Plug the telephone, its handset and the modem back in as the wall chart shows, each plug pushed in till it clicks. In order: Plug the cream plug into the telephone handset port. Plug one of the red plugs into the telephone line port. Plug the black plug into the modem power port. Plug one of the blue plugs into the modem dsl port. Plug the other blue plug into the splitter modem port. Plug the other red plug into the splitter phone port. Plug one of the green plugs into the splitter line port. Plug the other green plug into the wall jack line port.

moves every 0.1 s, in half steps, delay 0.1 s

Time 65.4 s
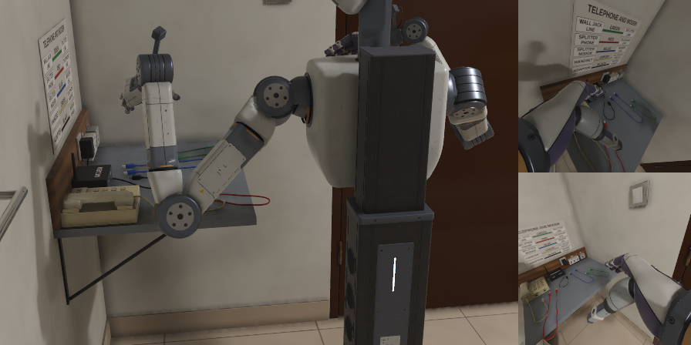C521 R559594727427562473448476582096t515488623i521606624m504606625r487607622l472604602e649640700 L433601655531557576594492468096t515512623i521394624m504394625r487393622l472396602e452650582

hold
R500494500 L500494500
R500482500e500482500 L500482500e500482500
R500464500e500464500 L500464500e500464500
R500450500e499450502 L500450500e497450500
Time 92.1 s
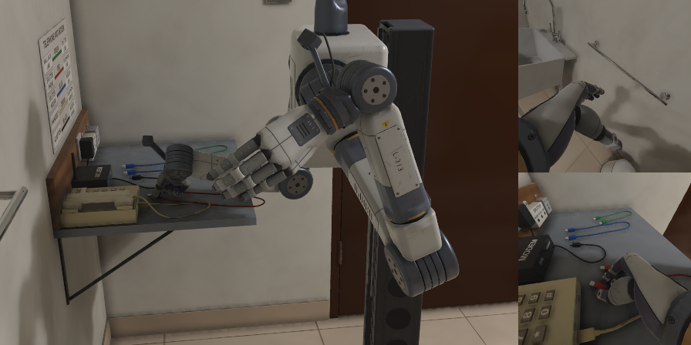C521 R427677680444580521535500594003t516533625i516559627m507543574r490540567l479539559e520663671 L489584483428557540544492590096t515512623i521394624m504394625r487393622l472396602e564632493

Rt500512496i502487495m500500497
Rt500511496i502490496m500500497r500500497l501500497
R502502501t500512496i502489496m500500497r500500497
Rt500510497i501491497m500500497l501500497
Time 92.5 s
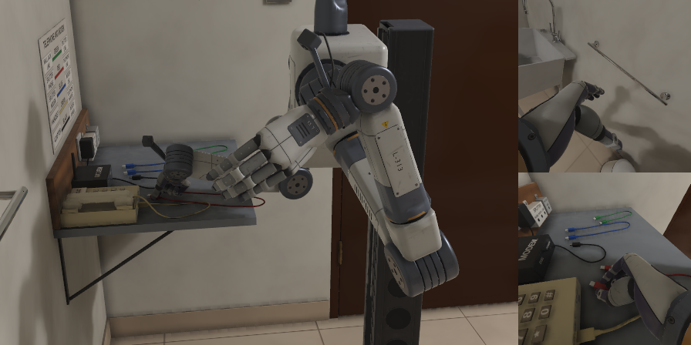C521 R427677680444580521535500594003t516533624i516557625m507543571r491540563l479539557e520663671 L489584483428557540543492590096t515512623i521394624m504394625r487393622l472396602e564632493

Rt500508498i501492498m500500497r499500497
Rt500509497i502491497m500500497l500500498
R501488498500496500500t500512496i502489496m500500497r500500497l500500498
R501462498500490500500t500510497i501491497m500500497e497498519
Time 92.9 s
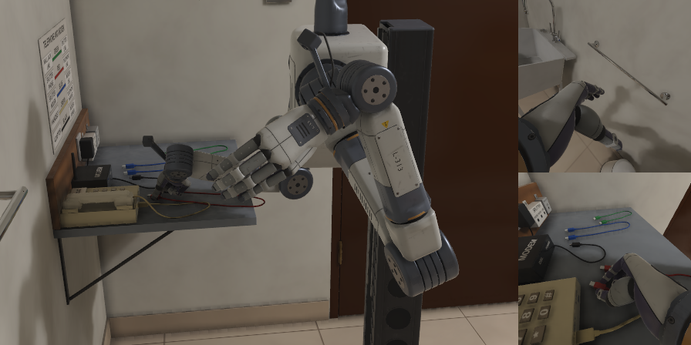C521 R427677680444580521535500594003t516533624i516558626m507544567r490540560l479539554e520663671 L489584483428557540544492590096t515512623i521394624m504394625r487393622l472396602e564632493

R503456497500480500500t500506498i500494498r500501498l500501499
R507474495502470501500t500505499i500495499m500501499
R511498491500462500500t501505499m500501501r499502500l500501500
R513506490500460500500l500501501
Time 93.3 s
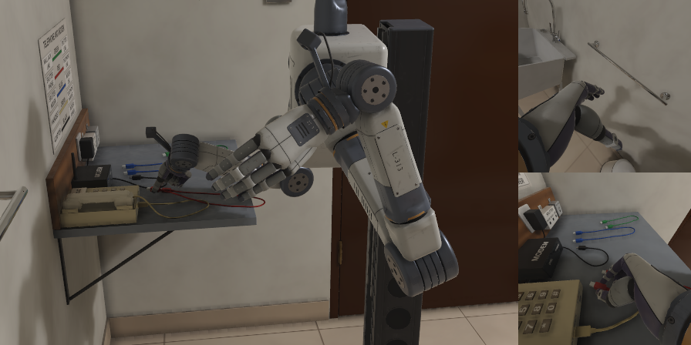C521 R428671679442580514523500597003t515533624i516558626m507544564r490541558l479540552e522663676 L489584483428557540544492590096t515512623i521394624m504394625r487393622l472396602e564632493

R511510491500460500500m500500502r500501501e544492553
R506510490500464500500e535490554
R492510491500472500500
R474510494
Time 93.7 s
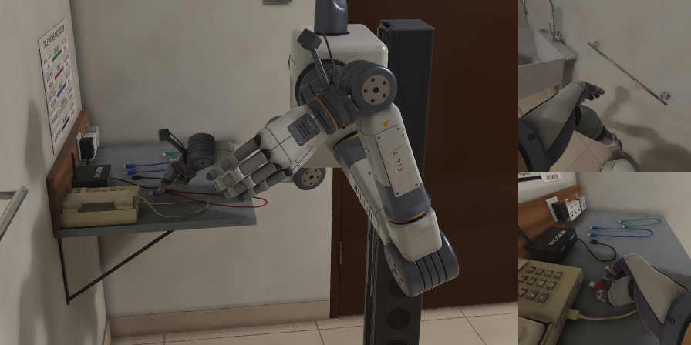C521 R430672676440580497496500600004t515533624i516558626m507544566r490542559l478541553e530661686 L489584483428557540544492590096t515512623i521394624m504394625r487393622l472396602e564632493

R470508495
R480504496
hold
hold
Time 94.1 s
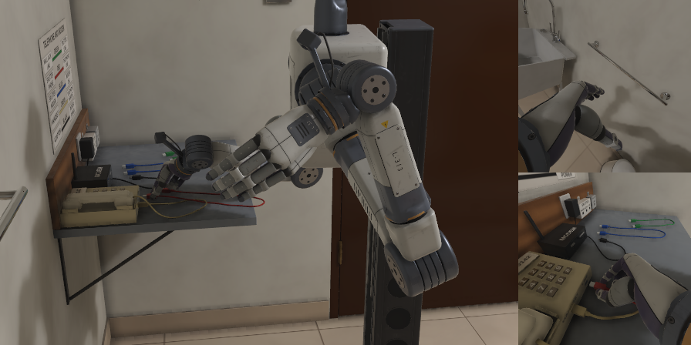C521 R425674675441580494489500599004t515533624i516558626m507544566r490542559l478541553e528661687 L489584483428557540543492590096t515512623i521394624m504394625r487393622l472396602e564632493

hold
R497500500t501507498i501493497
R492500501t501508498i501492497m500500499
R492498501r500500499l500500499
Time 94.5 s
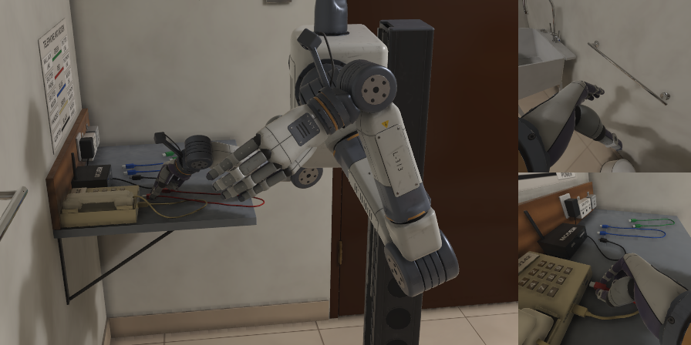C521 R425674675441580494490500599003t516533624i516558626m507544566r490542559l478541553e528661687 L489584483428557540544492590096t515512623i521394624m504394625r487393622l472396602e564632493

R492498501m500500498
R493500499r500501498
R493500499
R496500499
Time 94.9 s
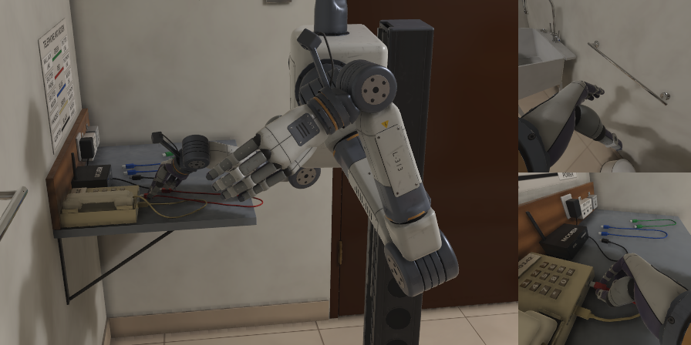C521 R423674675441580494490500599003t516533624i516558625m507545565r490542558l478541552e526661686 L489584483428557540544492590096t515512623i521394624m504394625r487393622l472396602e564632493

R496500499
R494502498
R493500496
R491500498
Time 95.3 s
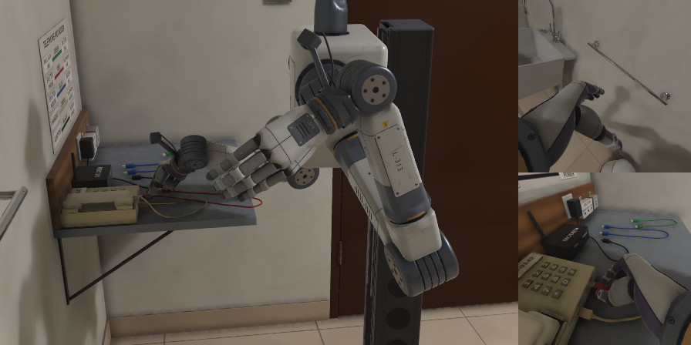C521 R422674674441580494490500599003t515533624i516558625m507545565r490543557l478541552e525661686 L489584483428557540544492590096t515512623i521394624m504394625r487393622l472396602e564632493

R491500498t502510497i501491497m500500499l500501499
R493502499t503511497i502489496
Rt503513496i502487495m500500499r500500499
Rt503515496i503486495
